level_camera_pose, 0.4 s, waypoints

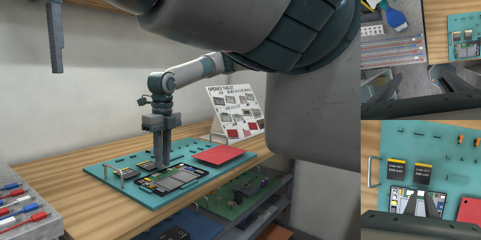R -57 298 767, -1 100 1, 68 0 73, 22. L -270 -5 411, 0 100 0, 66 0 75, 128. Base. Camera 345, 0 20 98, 100 0 0
R486574442499600501568500573022 L433499353500600500566500575128 B500500500

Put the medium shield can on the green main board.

R487578440500600500568500573020 L432499353500600500566500575128
